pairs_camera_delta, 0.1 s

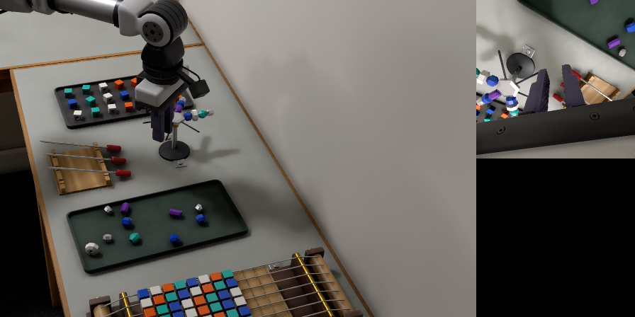R -139 -51 1321, -7 77 64, -43 55 -71, 19. Base. Camera 930, 7 -77 -64

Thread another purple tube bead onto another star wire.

position x=+15 y=+44 z=-22 rotation rx=+0.2 ry=-4.6 rz=-3.7 | base forward=+0 left=+0 turn_left=+0.0
